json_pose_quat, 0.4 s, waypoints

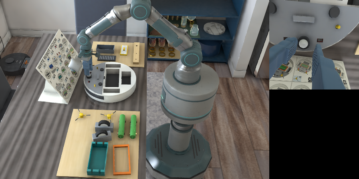R 635 -13 881, 1 9 -100, 20 98 9, 37. Base. Camera 338 1475 2103, 0 -74 -67, -100 -2 2
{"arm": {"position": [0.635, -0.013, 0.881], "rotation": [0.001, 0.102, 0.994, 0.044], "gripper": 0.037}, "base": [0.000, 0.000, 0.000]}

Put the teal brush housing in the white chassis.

{"arm": {"position": [0.610, 0.089, 0.893], "rotation": [-0.006, -0.053, 0.998, 0.036], "gripper": 0.031}}
